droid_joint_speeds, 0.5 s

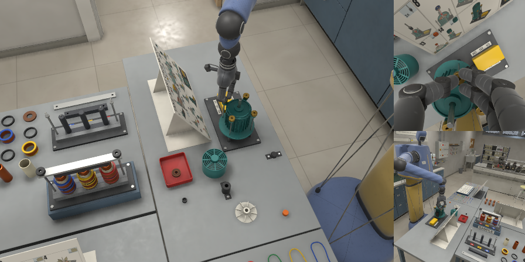R joints 100 55 -121 110 -67 -2 -91, 676 -393 202, -1 0 -100, -59 -81 0, 0, tips 0 -12 175, 15 8 177, -15 10 178. Torso joints 891. Base. Camera 1033 484 1357, -15 -54 -83, -96 27 0

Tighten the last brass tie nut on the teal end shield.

[-0.14, 0.03, 0.18, -0.02, -0.08, -0.04, 1.77, 1.00, 0.000, 0.000, 0.000, 0.000, 0.000, 0.000, 0.000, 0.000, 0.000, 0.009, 0.000, 0.000, 0.000]
